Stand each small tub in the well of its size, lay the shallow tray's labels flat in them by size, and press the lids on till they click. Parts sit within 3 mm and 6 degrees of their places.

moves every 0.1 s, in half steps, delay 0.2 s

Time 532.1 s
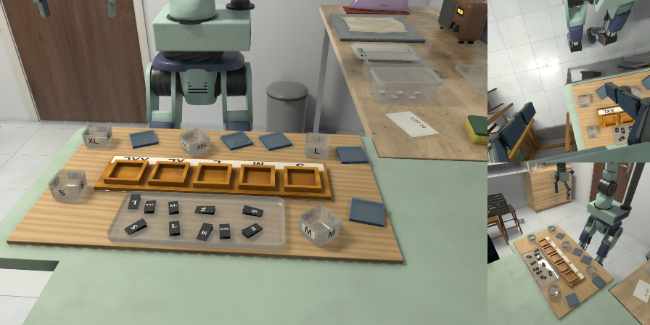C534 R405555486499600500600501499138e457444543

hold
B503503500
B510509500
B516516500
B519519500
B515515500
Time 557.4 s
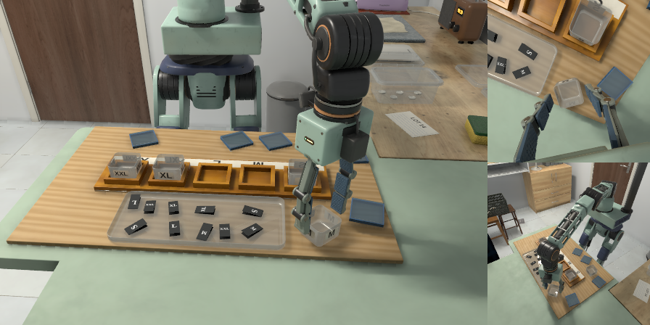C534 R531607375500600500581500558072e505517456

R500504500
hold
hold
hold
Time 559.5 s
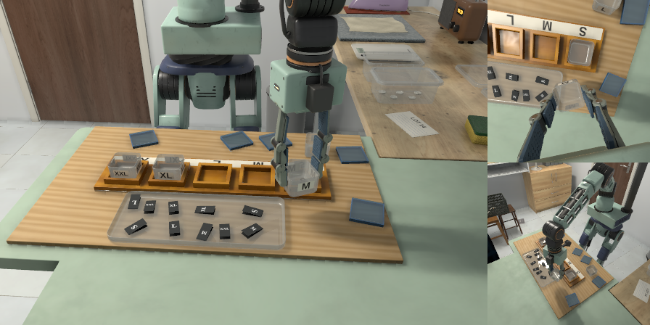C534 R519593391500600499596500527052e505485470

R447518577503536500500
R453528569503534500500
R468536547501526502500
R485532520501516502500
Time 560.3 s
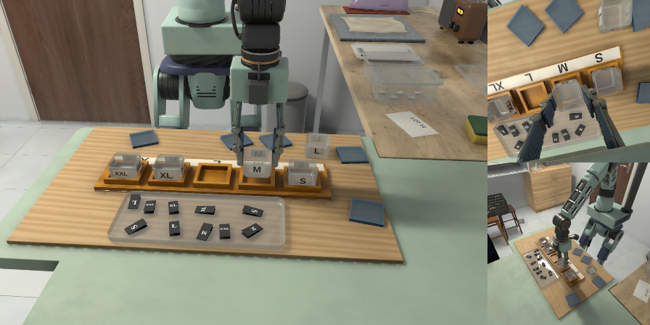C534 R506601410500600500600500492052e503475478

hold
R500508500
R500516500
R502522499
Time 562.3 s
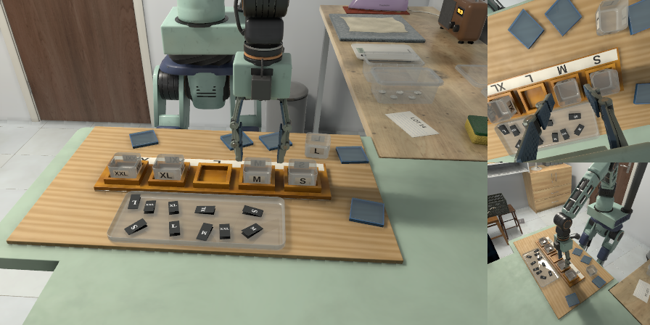C534 R509597413500600500600500491067e505472482

R579496565500508500500e536482548
R579500565500508500500e535486546
R581504568500508500500
R580512566500508500500
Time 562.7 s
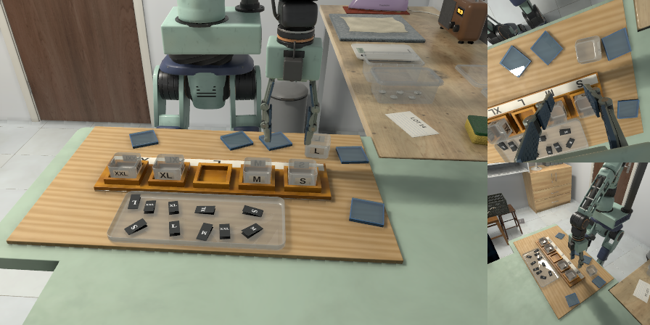C534 R526596427500600499599500485067e513468492

R566518555502506499500
R542524535502504499500
R520520518
R508510506500502500500
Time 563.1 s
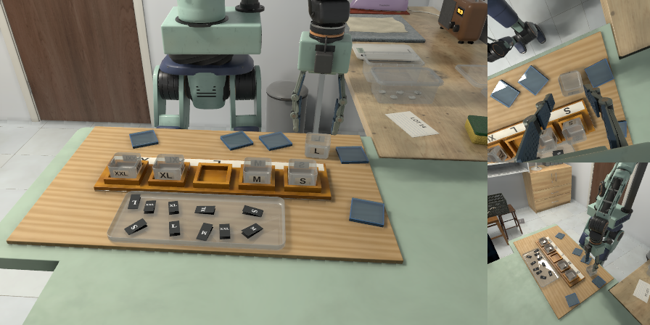C534 R539599438500600499598500481067e518468498

hold
R499500498
hold
hold
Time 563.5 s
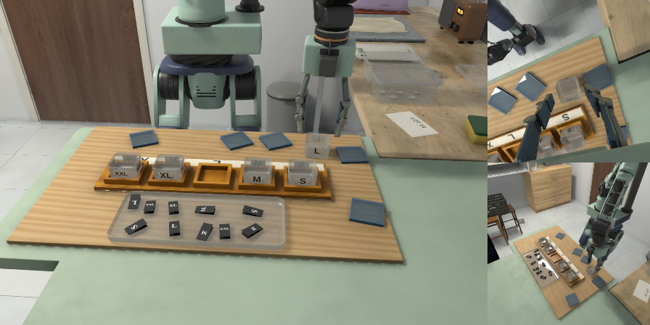C534 R540601440500600499598500480067e520469499

R501518502500500500506
R501536502
R500536500
R500526500
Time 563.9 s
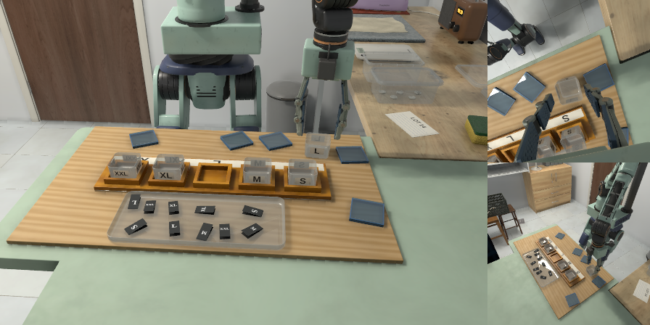C534 R540604440500600499598500480071e520470498

R500516500
R500508500
hold
R500500500
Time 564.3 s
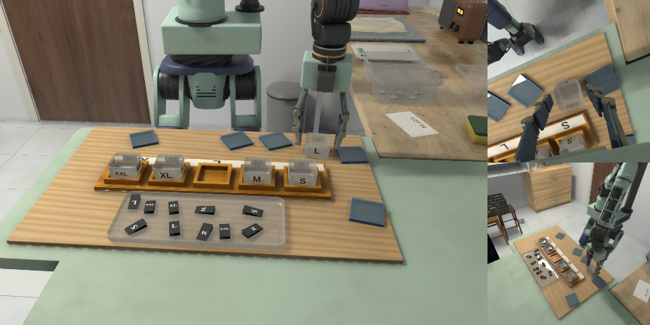C534 R540609440500600499598500480073e522473495

hold
hold
R500500500500500500475
hold
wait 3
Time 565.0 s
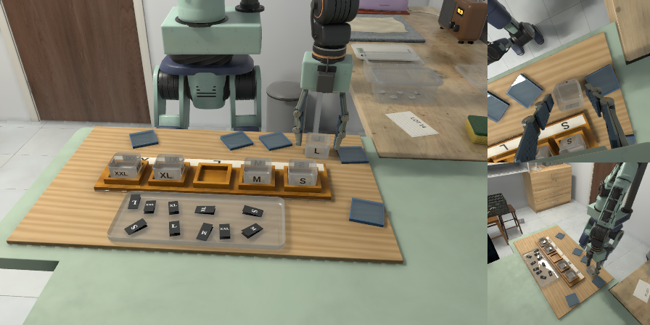C534 R540609440500600499598500480066e522473495

hold
R500494500
R500480500
R495458497500498500500
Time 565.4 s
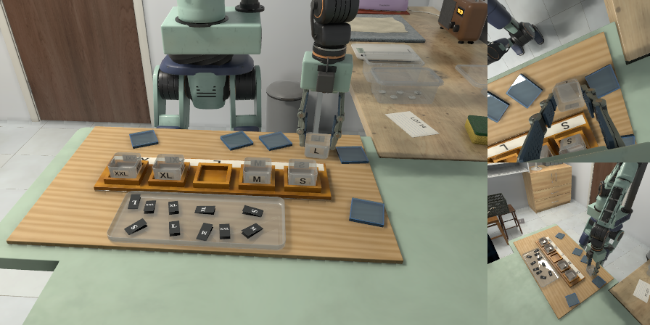C534 R540609440500600499598500480052e522473495

R484436493
R462430482502496499500
R433442469503494500500
R410464457501494502500
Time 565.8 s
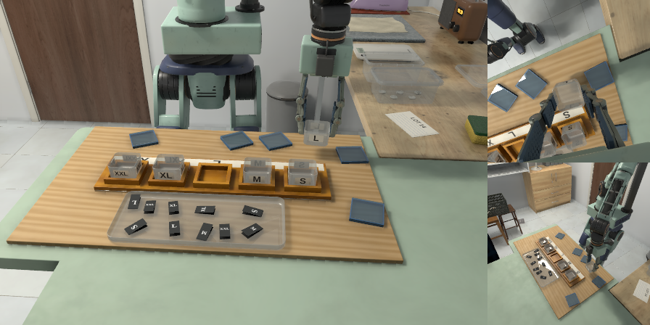C534 R537596438500600499598499482052e516466499

R402484453500494500500e463494476
R399496453500496500500
R401500452500496500500
R398500452498494501500
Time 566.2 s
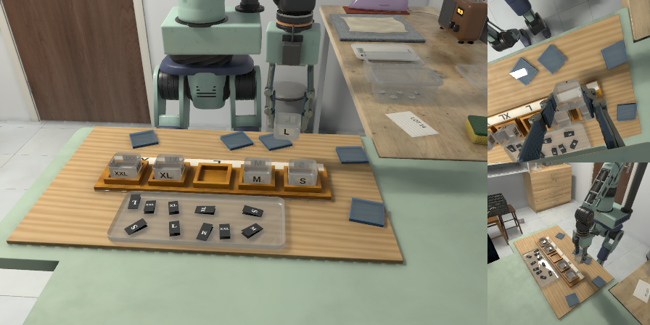C534 R516591428501600500599499486052e507464494

R399502453498494501500
R404510455498494501500
R404526455500494503500
R426536463498496501500
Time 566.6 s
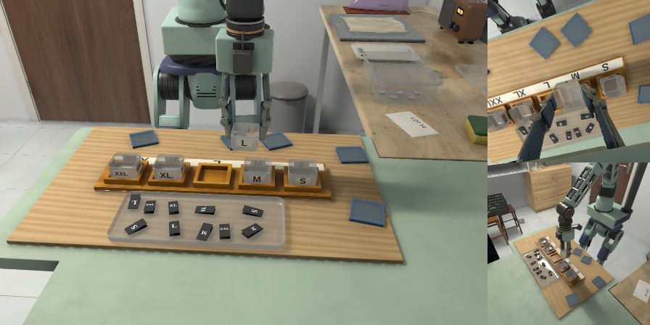C534 R497592418500600499599500489052e500465487

R459540479
R484532493498498501500
hold
hold
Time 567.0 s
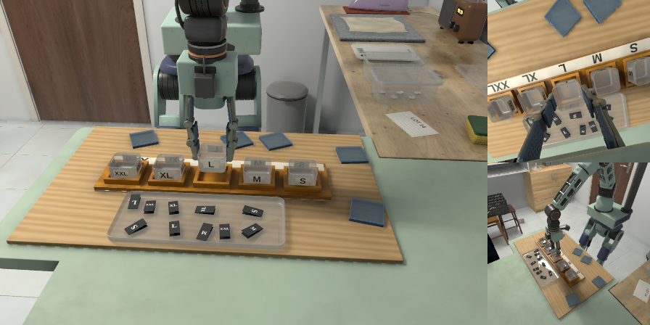C534 R484600412500600499600500492052e493472477

hold
R500500500
R500504500
R500512500
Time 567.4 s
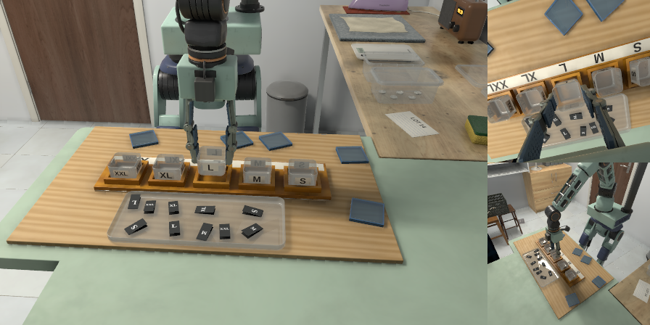C534 R484600412499600499600501493052e494472477

R500518500
R500522500
R500520500499500498500
R500514500
